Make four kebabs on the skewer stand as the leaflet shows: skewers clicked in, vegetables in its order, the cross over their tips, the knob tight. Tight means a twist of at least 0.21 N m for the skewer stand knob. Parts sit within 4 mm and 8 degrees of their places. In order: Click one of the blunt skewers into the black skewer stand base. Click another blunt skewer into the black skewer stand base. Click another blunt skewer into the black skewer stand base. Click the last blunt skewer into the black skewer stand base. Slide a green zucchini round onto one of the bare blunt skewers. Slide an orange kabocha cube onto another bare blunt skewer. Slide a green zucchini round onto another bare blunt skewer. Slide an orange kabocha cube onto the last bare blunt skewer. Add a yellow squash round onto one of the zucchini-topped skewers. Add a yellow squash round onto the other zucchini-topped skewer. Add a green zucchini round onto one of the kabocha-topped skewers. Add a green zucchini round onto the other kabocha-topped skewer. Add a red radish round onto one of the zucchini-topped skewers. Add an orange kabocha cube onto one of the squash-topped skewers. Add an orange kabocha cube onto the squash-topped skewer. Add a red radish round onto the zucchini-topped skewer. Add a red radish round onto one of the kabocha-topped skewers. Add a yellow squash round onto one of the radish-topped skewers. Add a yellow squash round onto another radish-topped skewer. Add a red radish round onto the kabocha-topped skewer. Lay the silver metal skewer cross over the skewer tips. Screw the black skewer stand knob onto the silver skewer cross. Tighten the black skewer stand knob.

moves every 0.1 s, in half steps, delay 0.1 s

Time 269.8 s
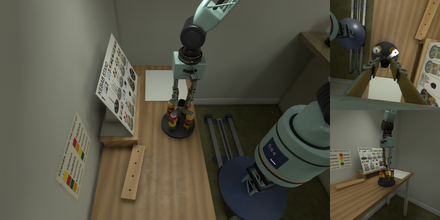C550 R529669406500600500401500486043e594486391

R500500500500464500500
hold
R500500500500500500500
R500500500500500500460
R500500500500500500460
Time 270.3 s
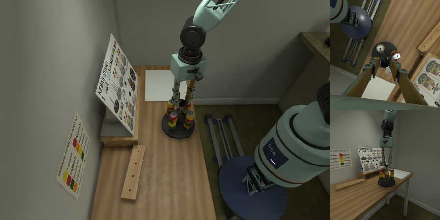C550 R529669406500600500407500463043e594486391

R500500500500502500460
hold
R500500500500500500500
hold
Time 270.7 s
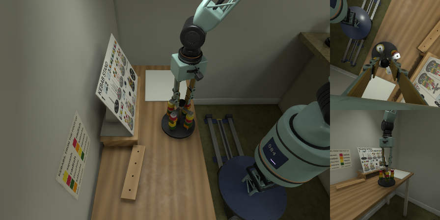C550 R529669406500600500407500464040e594486391

R500500500500500500466
hold
R498500500500512500500
R498500500500544500500
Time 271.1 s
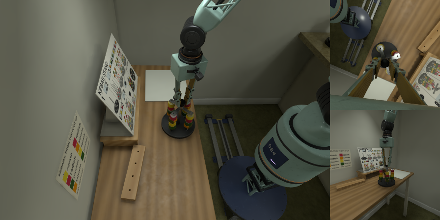C550 R529669406500600500407500464031e594486391

R498500500500570500500
R500500500500580500500
R500500500500582500500
R500500500500582500500
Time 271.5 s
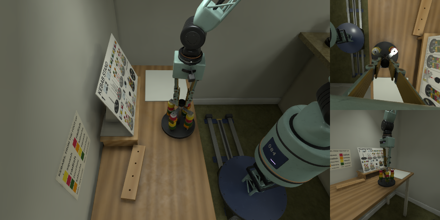C550 R529669406500600500401500513031e594486391

R500500500500580500500
R500500500500580500500
R500500500500580500500
R500500500500580500500
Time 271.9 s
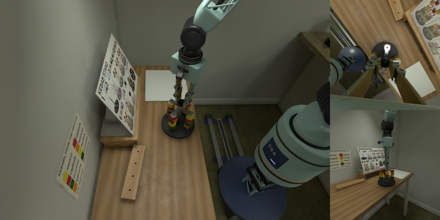C550 R529669406500600500426500567031e594486391

R500500500500582500500
R500500500500582500500
R500500500500582500500
R500500500500580500500
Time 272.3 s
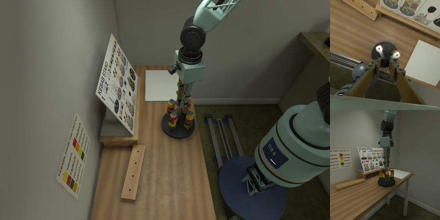C550 R529669406500600501478499597031e594486391

R500500500500580500500
R500500500500580500500
R500500500500582500500
R500500500500580500500
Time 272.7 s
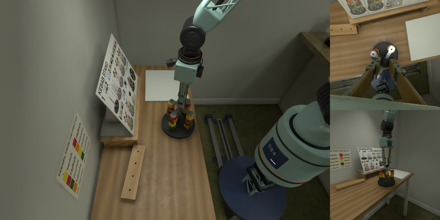C550 R529669406500600500530500595031e594486391

R500500500500580500500
R500500500500580500500
R500500498500582500500
R500500498500582500500
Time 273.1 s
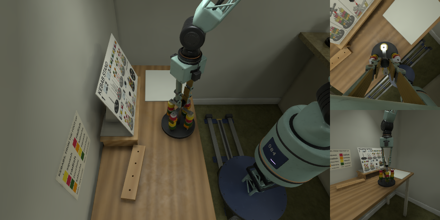C550 R529669406500600500583499556031e593487391

R500500498500582500500
R500502500500584500500
R500502500500584500500
R500502498500584500500
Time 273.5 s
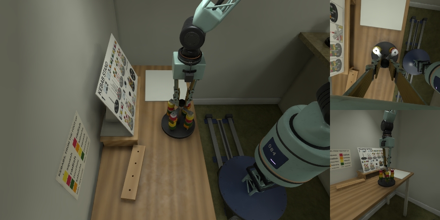C550 R529669406501600501600499497031e593487391

R500502498500584502500
R500502498500584500500
R500502498500584500500
R498502498500584502500
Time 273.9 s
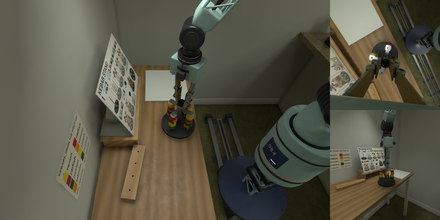C550 R529669406501600500579500439031e593487391

R498502500500584502500
R498502500500584502500
R498502498500582502500
R498502498500578502500
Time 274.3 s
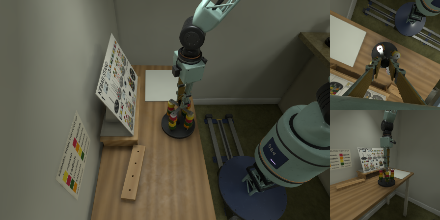C550 R529669406500600500528500404031e593487391

R498502500500550500500
hold
hold
hold
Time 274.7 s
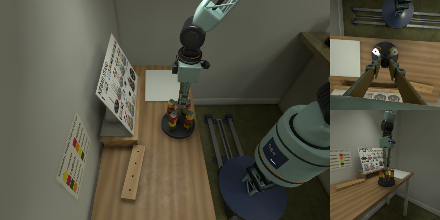C550 R529669406500600500498500400031e593487391

R498502500500500500511
hold
hold
hold
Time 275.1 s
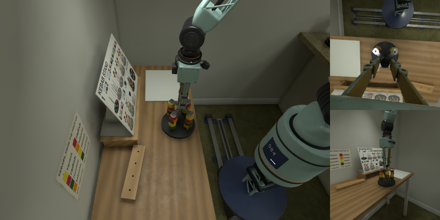C550 R529669406500600500498500400043e593487391

R500498498500480500500
R500500500500446500500
R500500500500424500500
R500500500500416500500
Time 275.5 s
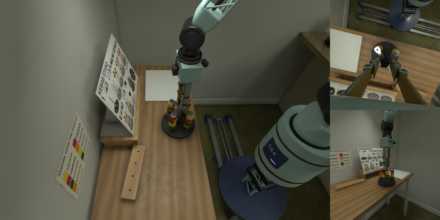C550 R529669406500600500523500403043e593487391

R500500500500416500500
R500500500500416500500
R500500500500416500500
R500500500500416500500
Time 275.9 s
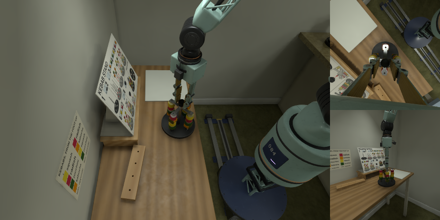C550 R529669406500600500576500435043e593487391

R500500500500416500500
R500500500500416500500
R502500500500416500500
R500500500500418500500
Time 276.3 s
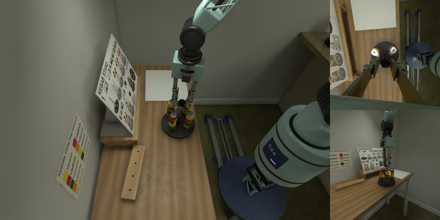C550 R529669406500600500599500484043e593487391

R500500500500420500500
R500500500500420500500
R500498500500420500500
R500500500500418498500
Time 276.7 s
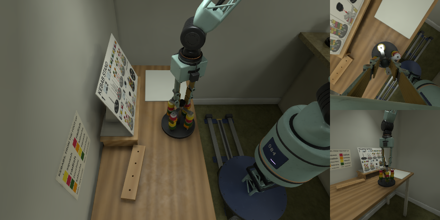C550 R529669406500600500586500550043e593486391

R500500500500418498500
R500500500500420500500
R500500500500420500500
R500500500500420500500
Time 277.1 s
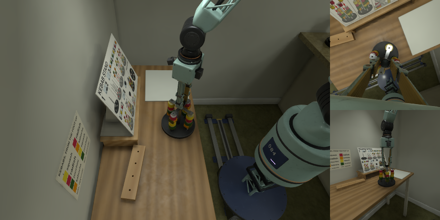C550 R529669406500600500549500587043e593487391

R498500500500420500500
R500500500500420500500
R500500500500418500500
R500500500500418500500
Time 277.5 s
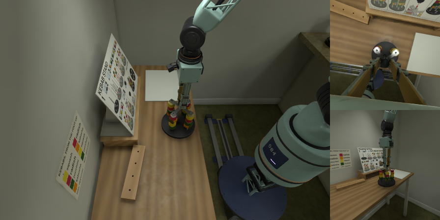C550 R529669406500600500484500599043e593487391

R502500500500420500500
R500500500500420500500
R500500500500420500500
R500500500500420500500
